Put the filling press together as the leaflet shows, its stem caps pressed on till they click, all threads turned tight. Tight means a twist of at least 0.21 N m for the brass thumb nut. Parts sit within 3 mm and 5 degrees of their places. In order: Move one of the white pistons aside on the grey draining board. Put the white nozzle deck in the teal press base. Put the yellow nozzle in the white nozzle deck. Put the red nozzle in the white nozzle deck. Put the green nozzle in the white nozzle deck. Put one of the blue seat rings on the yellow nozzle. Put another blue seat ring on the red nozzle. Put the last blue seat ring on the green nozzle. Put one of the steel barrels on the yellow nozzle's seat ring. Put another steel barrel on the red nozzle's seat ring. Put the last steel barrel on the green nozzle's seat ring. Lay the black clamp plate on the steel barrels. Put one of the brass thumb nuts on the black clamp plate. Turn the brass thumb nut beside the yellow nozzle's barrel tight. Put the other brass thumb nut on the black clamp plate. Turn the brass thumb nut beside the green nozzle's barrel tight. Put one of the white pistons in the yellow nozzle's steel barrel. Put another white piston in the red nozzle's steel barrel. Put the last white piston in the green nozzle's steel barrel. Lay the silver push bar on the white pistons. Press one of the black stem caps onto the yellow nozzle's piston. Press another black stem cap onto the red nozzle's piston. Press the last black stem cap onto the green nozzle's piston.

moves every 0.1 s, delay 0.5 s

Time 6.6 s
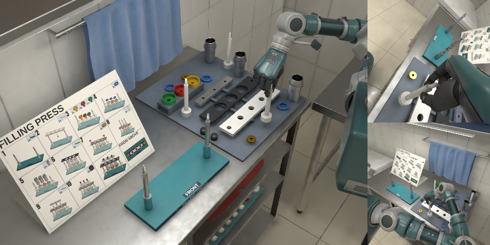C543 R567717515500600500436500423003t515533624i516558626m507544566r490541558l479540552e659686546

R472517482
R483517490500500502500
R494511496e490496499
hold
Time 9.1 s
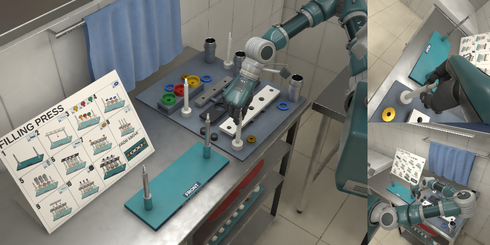C543 R542726493499600498436498423003t515533624i516557625m507545563r490543556l478542551e624654551

Rt500498500i500501500
Rt500498500i500502500
Rt500497500i500503500
Rt500494500i499509500m500499504r500498504l501498502
Rt500494500r500499503l501497503
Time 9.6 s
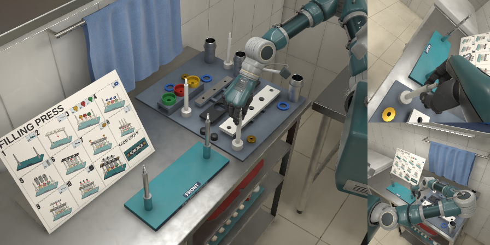C543 R542726493499600498436498423005t515532624i516559626m507545563r490543556l478542551e624654551

Rt500497500m499499508r500498507l500498505
hold
Rt500501500r500500504l500500502
Rm500500502r500500502l501500502
R500493498m500500502r500500502
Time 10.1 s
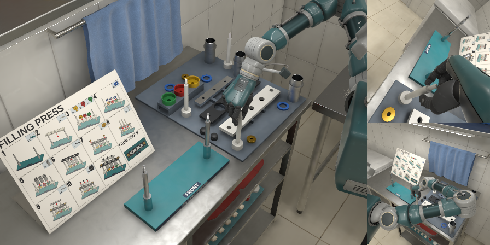C543 R542726493499600498436498423015t515525624i515567626m507544566r490542559l479540553e624654551

R500481498m500500502l501500502
R500473498m500500502r500500502l500500502
R501472498m500501502
R501479499
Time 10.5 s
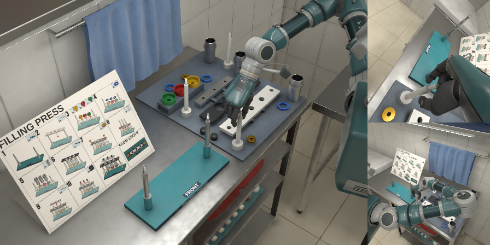C543 R542726493499600498436498423016t515525624i515569626m506543571r490541564l478539557e624654551

R500490499
hold
hold
hold
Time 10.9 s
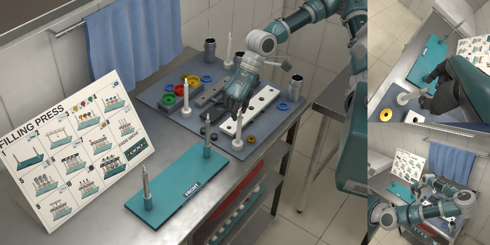C543 R542718492499600498436498423016t515525624i515569626m506543573r490541566l479539559e625653551

hold
hold
hold
R501500498
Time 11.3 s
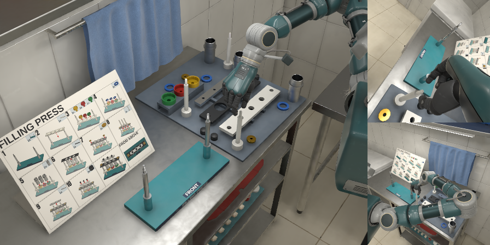C543 R542714493499600498436498423016t515525624i515569626m506544574r490541566l478539559e626651551

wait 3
Rt500499501i500501500m500500501
Rt500491502i501510502m499501510
Rt500478502i501522501m498513533
Rt500469499i504529499m499541547
Rt500472497i506524497m499554538
Ri506515497m502547516
Ri505507498m502527501
Rm501511499
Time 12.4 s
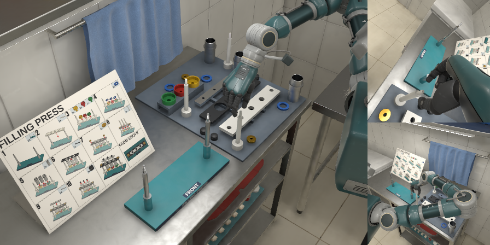C543 R542714492499600498436498423025t515520626i516576627m506543581r490541566l478539559e626651551

hold
Rm500501500
hold
hold
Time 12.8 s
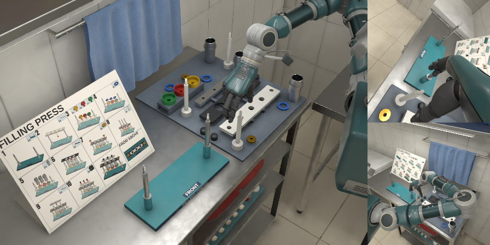C543 R542714492499600498436498423096t515489623i523605624m506602626r490541566l478539559e626651551

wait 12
R501500507500504500500
R501500516500509500500
R502500523500513500500
R502501525500516500500t500507501i500493501m500497500
R502502525500518500500t500513501i500487501m500491500
R502502523501518500500t500515501i500485501m500488500
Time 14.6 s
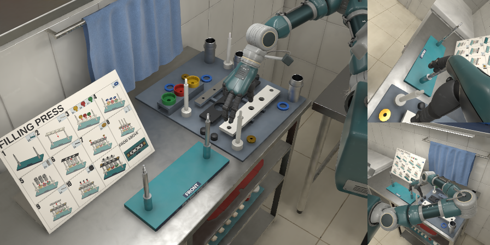C543 R542714493499600498436498423096t515488623i524606624m506606625r490541566l478539559e627652551

R502503521501518500500t500506500i500494500m500488500
R502505519501518499500t500505500i500495500m500495500
R503506518501518499500m500495500
R503507517501518500500t500506500i500497500m500499500r500500499
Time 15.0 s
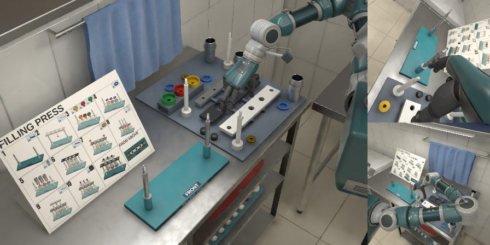C543 R542715503499600498422498438096t515492624i524601625m506604625r490541566l478539559e636657551

R503508516501519500500t500501500i500499500m500497500
R504508515501519500500
R505509514501518500500
R506510514501518500500
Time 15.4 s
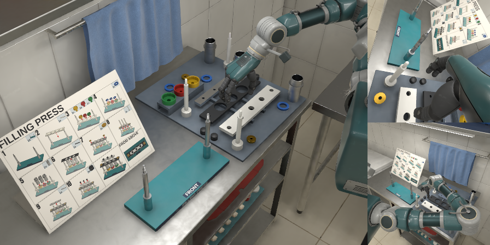C543 R543716511499600498410498457074t515502624i524591625m506592625r490541566l478539559e641661551

R506510513501518500500
R507511512500518500500
R508513511500518499500
R509514510501518499500
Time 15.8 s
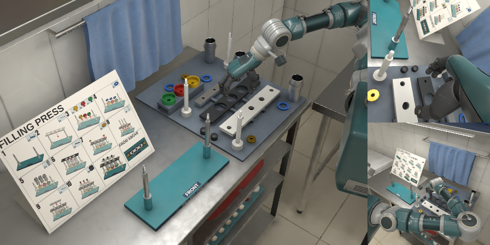C543 R544720519499600499401499483068t515506624i524588625m506589625r490541566l478539559e645667551

R510514509501518500500
R511515509501519500500
R513516508500519500500
R513518508500518499500
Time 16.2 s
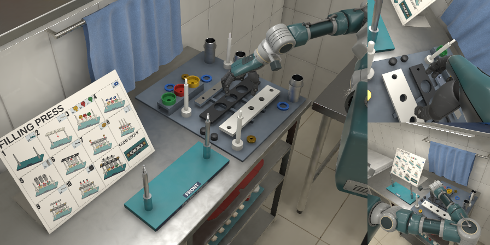C543 R546725526499600499401499513068t515505624i524588625m506589625r490541566l478539559e649674550

R515519507501517499500
R515519507501516500500e507508497
R514518505500513500500e508509496
R512515504500509499500
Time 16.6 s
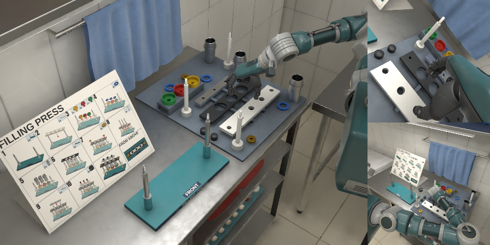C543 R551731530499600500408499539068t515505624i524588625m506589625r490541566l478539559e652678549

R506507501501505500500
R502502499
hold
hold
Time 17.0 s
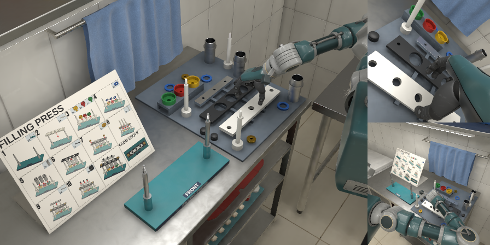C543 R557739534499600500420500561068t515505624i524588625m506589625r490541566l478539559e654681548

R500508498500500499500
R499517498500501499500t500503500i500496500m500497500
R498520498t500505500i500494500m500495500
R499517499t500505500i500494500m500495500
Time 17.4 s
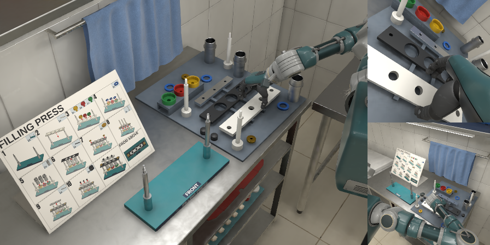C543 R559742535499600500425500566068t515505624i524588625m506589625r490541566l478539559e655682548

R500510499t500505500i500494500m500495500
Rt500505500i500495500m500495500
Rt500504500i500500501m500495500
Rt500506500i499497500m500497500
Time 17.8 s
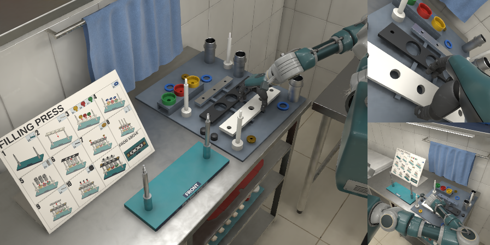C543 R559746535500600500425500566067t515506624i524587625m506588625r490541566l478539559e653679549

Rt501522497i499489499m500491498r500500498l501501498
Rt503536492i498481497m500484496r500500497
Rt504540489i498479496m500481494r500500497l501501497
Rt504540488i498478495m500479494r500500497
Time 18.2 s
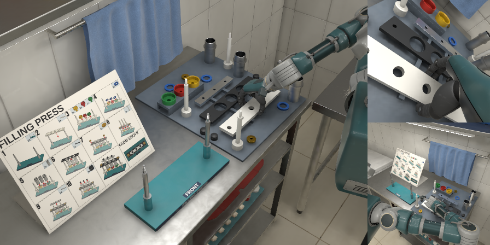C543 R558751535501600500425500566056t515511624i524581625m506582625r490541566l478539559e649676550

Rt504540488r500500497l500500498
Rr500500497l500500498
Rl500500498
Rr500501497l500501498
hold
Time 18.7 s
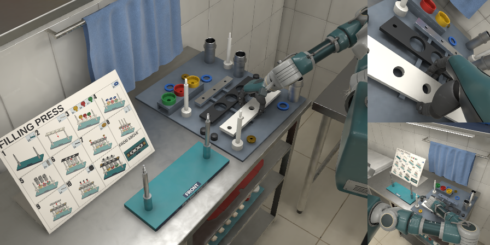C543 R558751535501600500425501566052t515514624i523580625m506581625r490541563l479540557e649676550

R499499499r500501497l500501498
hold
hold
Rr500501499l500501499
hold
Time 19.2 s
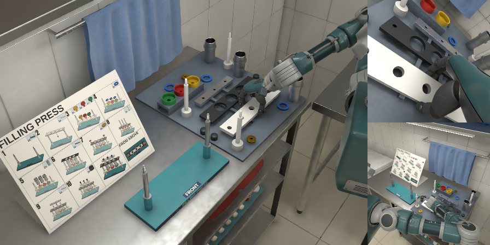C543 R558751535501600500425501566052t515514624i524580625m507581625r490541559l479540554e649676550

R499495498
R499486498
R500475498
R500465498
R500459498
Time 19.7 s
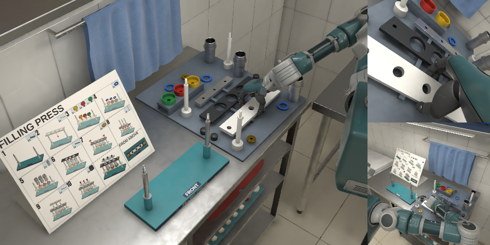C543 R558751535501600500425501566052t515514624i524580625m507580625r490542556l478542551e649675550

R499455498500500500500
R499455498
R499456499
R500462499
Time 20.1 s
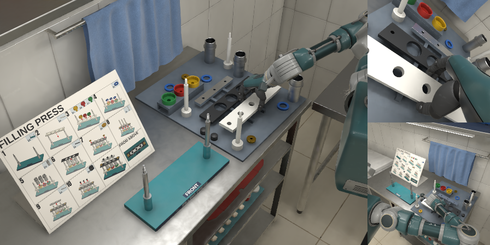C543 R558742535500600500425500566052t515514624i524580625m507580625r490542556l478542551e653680549

R500471499
R500482498
hold
R500497499
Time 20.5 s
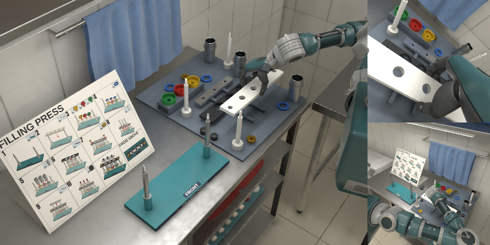C543 R558724535500600500425500566052t515514624i524580625m507580625r490542556l478542551e654681549

hold
hold
hold
hold
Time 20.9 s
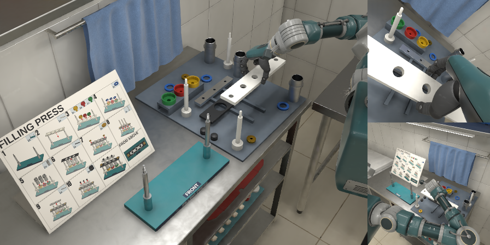C543 R558716535501600500425500566052t515514624i524580625m507580625r490542556l478542551e653679549

Re501510499
hold
Re499515499
R501499498e500519499
Re498523499
Re495526498
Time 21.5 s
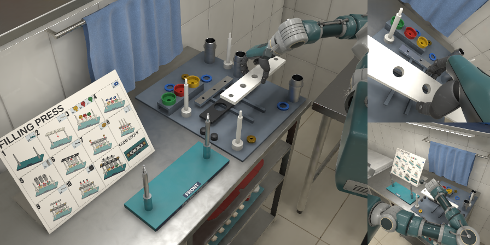C543 R558715535501600500425500566052t515514624i524580625m507580625r490542556l478542551e653679549

Re492532497
Re491533496
hold
hold
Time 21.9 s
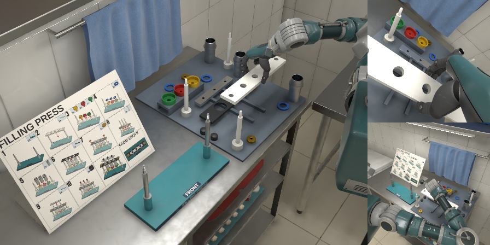C543 R558715535500600500425500566052t515514624i524580625m507580625r490542556l478542551e652683549

hold
R493494497
R486490497e488481508
R482487498
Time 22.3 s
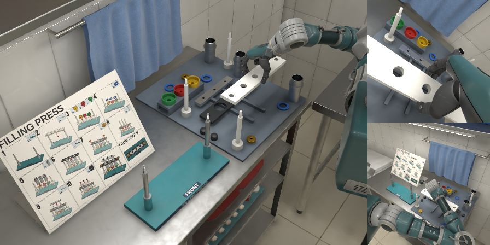C543 R558715535500600500425500566052t515514624i524580625m507580625r490542556l478542551e649696548

R478486494
R475484492i499479496m498480495
R474483490500500501500
R469482486e451507501
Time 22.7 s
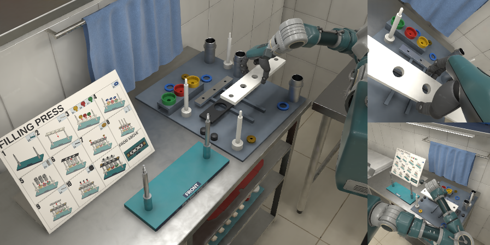C543 R557715534501600500425500566052t515513625i524580625m507580625r490542556l478542551e648693549

R462481479e445493501
R458481472e443484499
R459483466e446478496
R461486463e451475494
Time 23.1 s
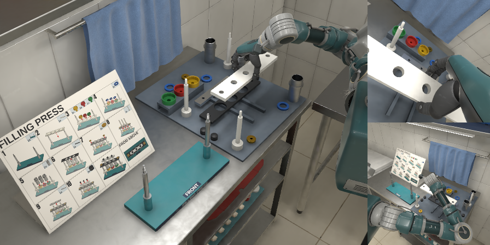C543 R547709533500600500425500566052t515513625i524580625m506580625r490542556l478542551e628699550

R463489461e453473490
R464491460e457470488
R464491459e459467485
R465492458e461465482
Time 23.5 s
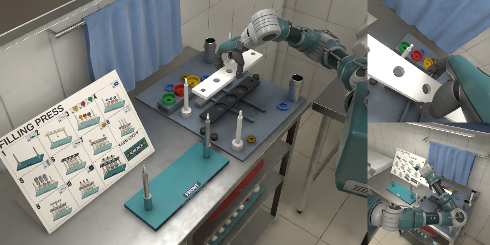C543 R533703525500600500425500566052t515513625i524580625m505580625r490542556l478542551e610697550

R468493456500501501500
R472496454
R477499450500500501500
R482502448
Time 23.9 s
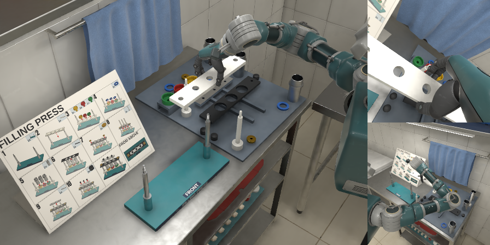C543 R517699509501600500425500566052t515513625i524580625m505580625r490542556l478542551e589685546

R487504447
R490506448
R492509450500500501500t502541488m500481495
R493511459
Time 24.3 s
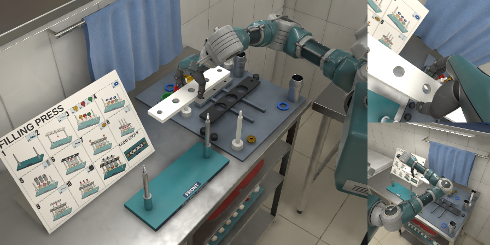C543 R503697491500600500425500567052t515513625i524580625m505580625r490542556l478542551e571676536

R495511471
R497508485
R499503494
hold
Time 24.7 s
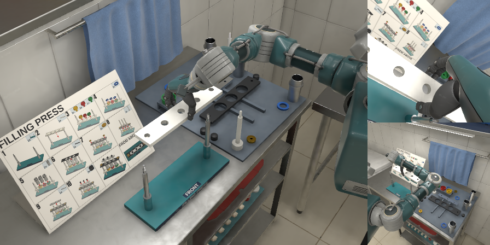C543 R497699467500600500425500567052t515513625i524580625m505580625r490542556l478542551e554677517

hold
hold
hold
R502500498
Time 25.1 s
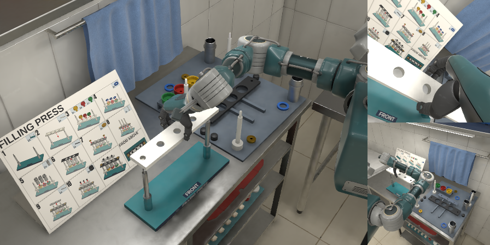C543 R495703457499600500425500567052t514514624i524580625m505580625r490542556l478542551e550679511

R503500498
Rt505541487
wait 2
R501507497501501499500e500490501
R501514496502501498500e500486501
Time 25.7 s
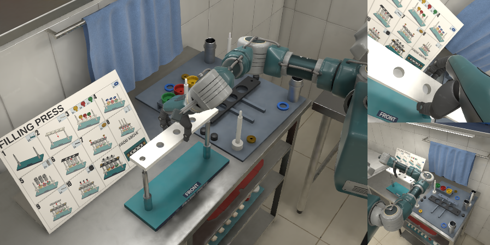C543 R495704456499600500425500567052t514514624i524580625m505580625r490542556l478542551e550679511

R501517497e500491501
R501517498e501494502
R501512499
hold
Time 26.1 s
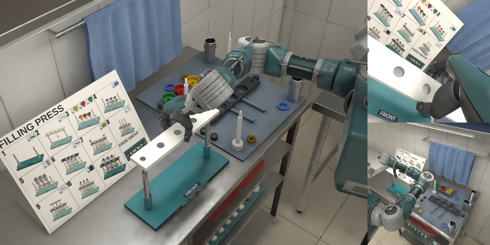C543 R495704456499600500425500567052t515514624i524580625m505580625r490542556l478542551e550679511

hold
hold
hold
R500498499
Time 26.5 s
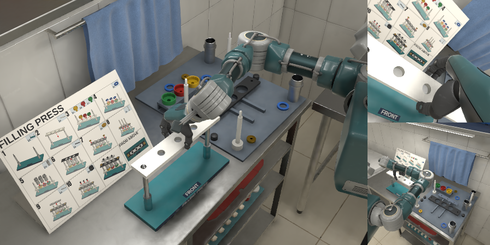C543 R496711456501600501426500567052t515514624i524580625m505580625r490542556l478542551e550675512

R500497500
hold
R500498499
hold
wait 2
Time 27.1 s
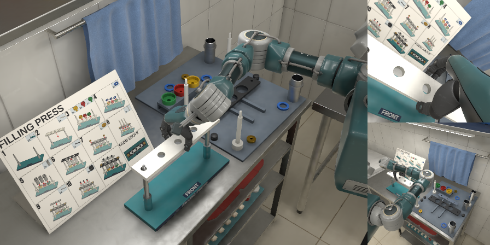C543 R495712456501600501426500567052t515514624i524580625m505580625r490542556l478542551e551675512

R501501498
R502502498501499500500
R502504498
R501504499
R501504499
